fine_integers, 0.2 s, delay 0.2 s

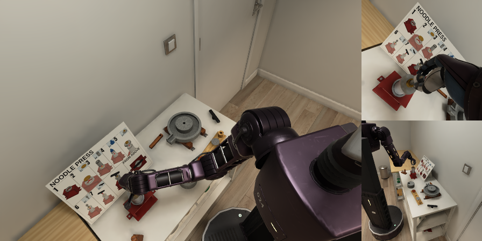R 494 -291 217, 0 0 -100, 65 -76 0, 18, tips 12 23 104, 20 53 105, 5 54 105, -9 36 47, -18 35 42. Base. Camera 315 74 1097, -11 -59 -80, -96 27 -7
49351,-29142,21705,-29450,-10810,-22,1841,1178,2254,10446,1998,5322,10493,501,5386,10526,-869,3587,4669,-1821,3490,4249,0,0,0

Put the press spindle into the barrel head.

49377,-29197,21527,-30973,-5360,12,2375,1196,1913,10469,1983,5700,10490,503,5752,10517,-898,3527,4720,-1761,3412,4326,0,4,3
